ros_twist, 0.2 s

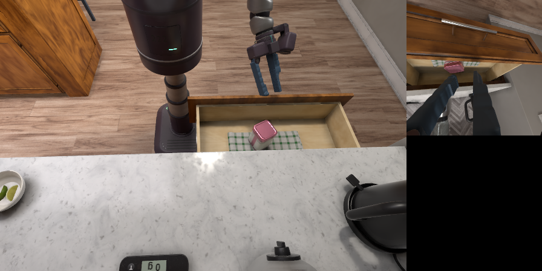R 277 429 917, 67 31 -68, -41 91 1, 45. Camera 797 115 1518, -47 3 -88, 4 100 1

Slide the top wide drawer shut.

twist: {linear: {x: -0.180, y: -0.001, z: -0.057}, angular: {x: -0.01, y: 0.00, z: -0.03}}
gripper: {position: 0.005}
